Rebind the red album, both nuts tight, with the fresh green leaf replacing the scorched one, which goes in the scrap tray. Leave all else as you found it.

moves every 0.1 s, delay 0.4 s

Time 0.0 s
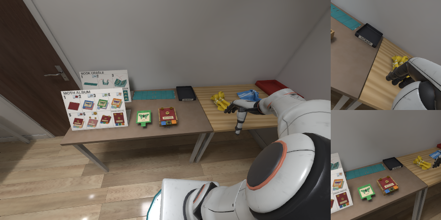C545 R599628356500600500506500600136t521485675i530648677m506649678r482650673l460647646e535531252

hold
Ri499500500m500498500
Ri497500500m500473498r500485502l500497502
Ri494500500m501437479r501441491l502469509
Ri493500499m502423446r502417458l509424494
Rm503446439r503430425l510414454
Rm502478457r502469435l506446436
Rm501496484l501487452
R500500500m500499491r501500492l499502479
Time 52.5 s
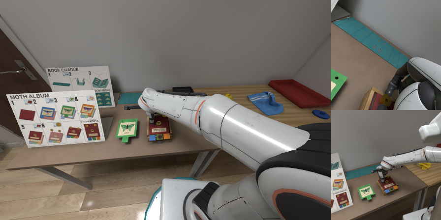C545 R480634367500600499510501599011t529543655i525587655m509564590r486560580l469560573e539531257

R499501499499551499500
R499501499499552499500
R499502499498553500500t498500499m500499505r500499503l500499502
R499502499498554500500t495502499i500498501m500498516r500497514l501496512
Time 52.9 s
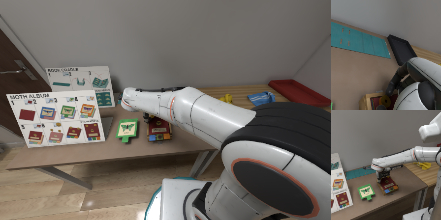C545 R480633366499600501569500572015t530540655i525590655m509564590r486560580l469560573e528532268

R499502500498554500500t495503500i499500501
R499501500498549501500t497506498i500497499m500500506r499499506l501498506
R500501500498531501500t500509497i501494497m500500496r500501496l501501497
R501501499498506500500t501511496i502492496r500500496l501501496
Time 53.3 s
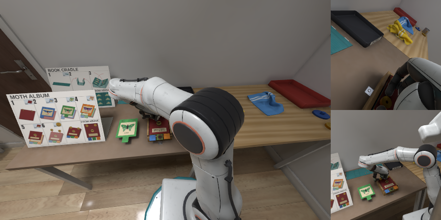C545 R480633366500600502600500500014t528541654i525589656m509562596r486558585l469558576e513540286

R501500499499476500500t501509497m500500495r500500496l501501496
R502499499499454500500t501510497i501494498m500500496r500500496l501501497
R502498498500445500500m500500496l501501497
R502498498500445500500m500500496r500501496l500501497
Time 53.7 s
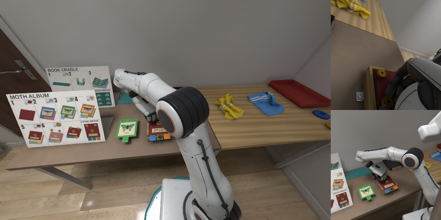C545 R479633366501600501590499456008t524545653i526586654m509561600r486557589l470556580e509546296

R503499497500446500500m500500496r500501496l500501497
R503499498501446500500t497508497m500500496r500501496l500501497
R504499497501448500500t496506498i500498499m500501496r499501497l500501497
R505499496501450501500t495503499i499500500r499502498
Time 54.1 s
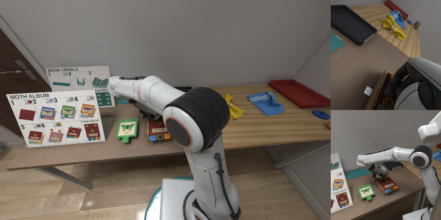C545 R479633367500600500596500528006t528546654i526585654m509562595r486557585l470558576e517537281

R506499497501454501500t493501499i499502501m500502498
R505498498501459501500t494502499r500502499
R504499499501464501500t496502499m500501500
R504499501501475502500t500502500m500500501r500501500
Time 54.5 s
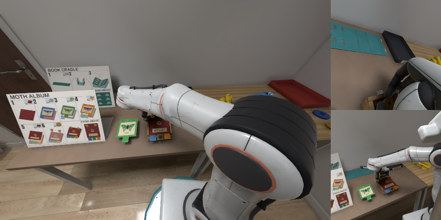C545 R479634367501600499548500587005t531546654i526584654m509562590r486559581l469559573e532531265

R503499501501488502500t503501500m500499501r500499500
Rt503500499i500500499m500499500
Rt502500499i500501499
R501499500t501499499i500502499
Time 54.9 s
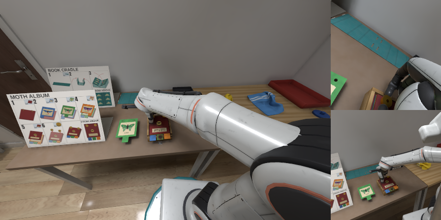C545 R480634367502600499498501600010t528544655i525587655m509564589r486560580l469559572e540531256

Rt500498500i500503500
Ri500502500
hold
R501500499500505500500m500500502r500500502l500499501
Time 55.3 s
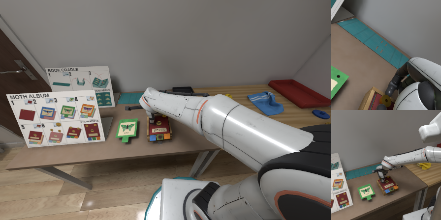C545 R480633367501600500496500600011t531542654i525587654m509563590r486559580l469559572e541531255

R501500499500519500500t497500500i500501501m500499508r500499506l500498505
R500500499500530500500t495500500i499502502m500498510r500499505
R499499499500536500500t495501500m500499510r500498509l501498508
R500500499500543500500m500500507
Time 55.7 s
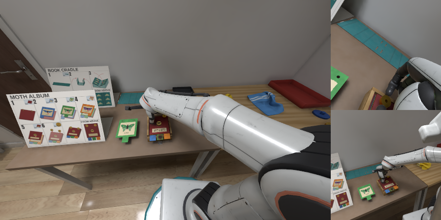C545 R480633367500600500499500600014t531541654i525589654m509563590r486559580l469559573e540531255

R500500499500548500500r500499506l501499505
R499501499499550499500
R499501499499552499500
R499501500498553499500
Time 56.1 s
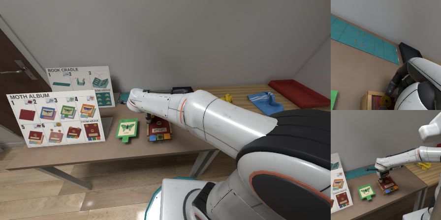C545 R480633366499600500551500586014t525541655i524591656m509561602r486557590l469556581e533531264

R499501499498555500500i500498500m499501502r500500501l500500501
R499502500498554500500t500501500i500499500
R500501500498551500500t500505499i501496499m500500499r500501499l501500500
R500501500499534501500t500508497i501493497m500500495r500500496l501501496
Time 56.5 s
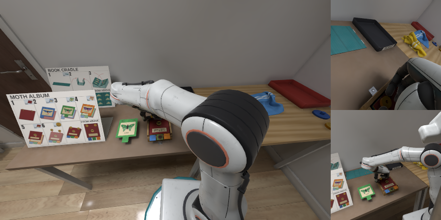C545 R480633366500600502597500525014t525541655i524592656m509561604r486557593l470556583e517537281

R501501500499512501500t501511496i502490496
R502500499499482500500i501493497m500500495r499500496l501501496
R502499499499458500500t501509497i501493497m500500496r499500496l501501497
R502498498500447500500i501494498m500500496r500500496l500501497
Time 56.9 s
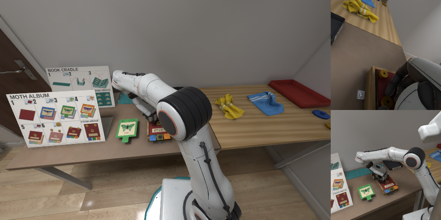C545 R479633366501600501590500456009t525544654i525588655m509562603r486557592l470556583e509546295

R503498498500445500500t499509497m500500496r500501496l500501497
R503498497501445500500m500500496r500501496l500501497
R503498497501446500500t496507498i500496499m500500496r500501496l500501497
R503498497501448500500t496506498i500498499m500501496r500501496l500501497
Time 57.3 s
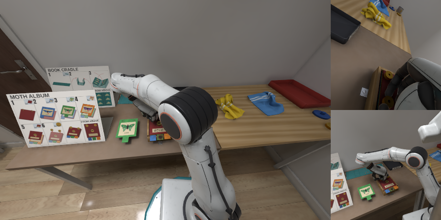C545 R479634366500600500600500504006t527546654i526585654m509562597r486557586l470557578e513540286

R504499497501449500500t495504499i500499500l500501497
R505499497502453501500t494502499i500501500m500502498r499502498
R505498499502458502500t495502499i500501500r499502499
R505499499501462502500t495501499i500501500m500500501r499502500l500500501
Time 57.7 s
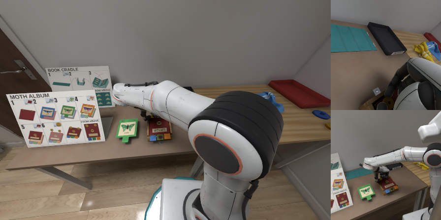C545 R479633367501600499566500575005t531547654i526584655m509562591r486558582l469559574e528532269

R504499500501472501500t499502499m500500501r500500501l500500501
R503498501502486501500t502501500i500498500m500499500r501499500l501500500
R501499500501505502500t503500500i500499500l501500499
R501499500500523502500t502500500i500501500
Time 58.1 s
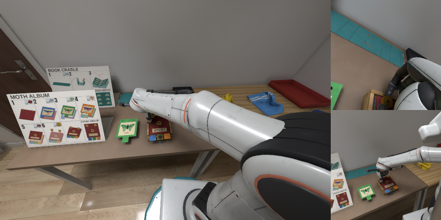C545 R479634367501600499508501600010t528544655i525587655m509564590r486560580l469559572e539531257

R501499499500533501500t501499499
R500499499501539500500t501498499i500503499
R499500499500545500500
R499500500499549500500
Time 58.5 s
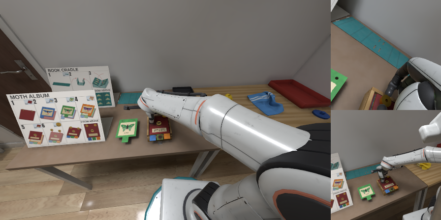C545 R480634366500600500512500599011t529543655i525587656m509563590r487559580l469559572e539531257

R499501499499551499500t499500500i500500501m500500503r499499503l500499502
R499501499498552499500
R499501499498554500500l500499502
R500502499498554500500t495505500i500498501m500499514r500499512l501497511
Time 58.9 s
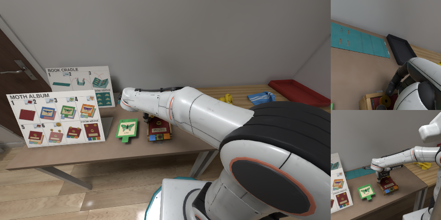C545 R480633366499600501570500571014t530541654i525590655m509563590r487559580l469559572e528532268

R499502499498556500500t495503500i499500500m500499513r500499511
R499502500498549500500t497506499i500497499m500500507r500500506l501499506
R500501500498527500500t500509497i501494497m500500496r500501496l501501497
R501501500499502501500t501510496i501492496r500500496
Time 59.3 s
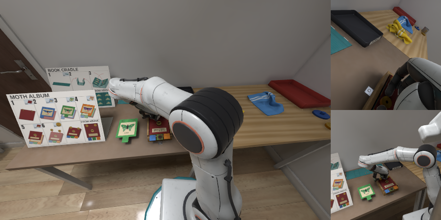C545 R479633366500600502600500499013t528542654i525589656m509562596r486557585l469557577e513540286

R503500499499474501500i501493497m500500495r500500496l501501496
R503499499499453500500t501509497i501492498m500500496r500501496l501501497
R503498499500445500500t501509497i501493498m500500496r500501496l501501497
R503498499501444500500m500500496r500501496l500501497
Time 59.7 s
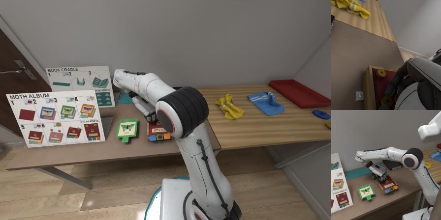C545 R479633366501600501590500457008t524545654i525587655m509561600r486557589l470556580e509546296

R503498498501446500500i501495498m500500496r500501496l500501497
R503498497501448500500t497508498i501497499m500500496r500501496l500501497
R503499497501448500500t496506498i500498499m500501497l500501497
R505499497501450500500t495502499i500501500m500501497r499502498
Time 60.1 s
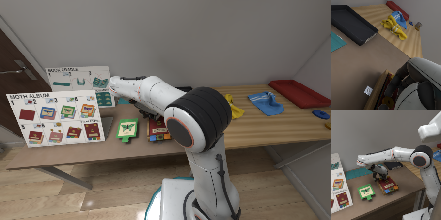C545 R479633367500600500595500531006t528545654i526584655m509561595r486558585l470558576e517537280

R505499497501455501500t494501499i499502500m500502498
R505499499501460501500t495501499i500502501m500501500
R504499500501464502500t497502499r500500501l500500501
R503498500501476502500t500502500i500499500r500500501
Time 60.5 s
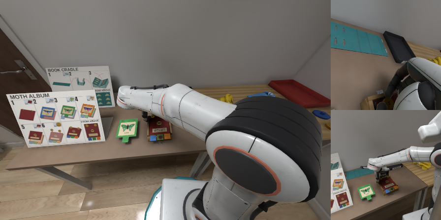C545 R479633367501600499546500589007t530545654i526585655m509562590r486559581l469559573e533531264

Rt503500500m500499500r500499500l501500500
R501499500501510501500t503499500i500500499r500500499l500500499
R501499500501527501500t502499499i500501499
R500499499501535501500t501498499i500502499
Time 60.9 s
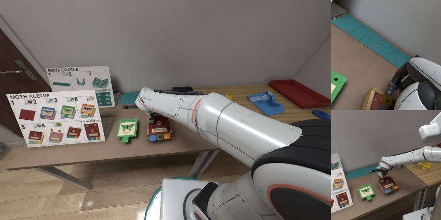C545 R480634367501600499498501600010t527544655i525587656m509563590r486560581l469559573e540531256

R500499499500541500500i500502500l501500500
R499500499499546499500
R499501499499550499500t499499500m500500502r500499502l501499502
R499501499499551499500
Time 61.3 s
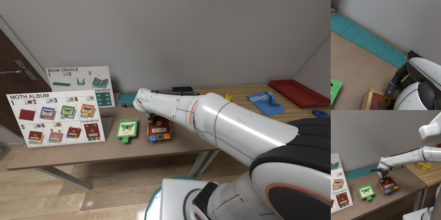C545 R480633366499600500529500596012t530542655i525588655m509563590r486560580l468559572e537531259

R499501499499553500500
R499502499498554500500
R499502499498555500500t495503500i499501501m500499514r500498512l501497510
R499502500498555500500t496504500i500499501m500499513r500498511
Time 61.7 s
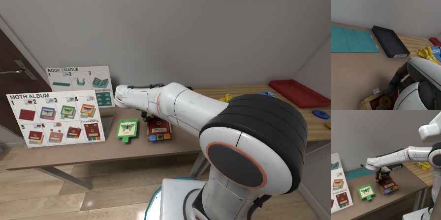C545 R480633366499600501586500551014t529540654i525589655m509562592r486559582l469558574e523534274

R499501500498542500500t497503500i500500501m500500510r500499509
R500501500498521501500
R501500499499494501500t500505498i500496498m500501498r500501498l501501498
R502499499499466500500t500509497i501492497m500500495r500500496l501501496
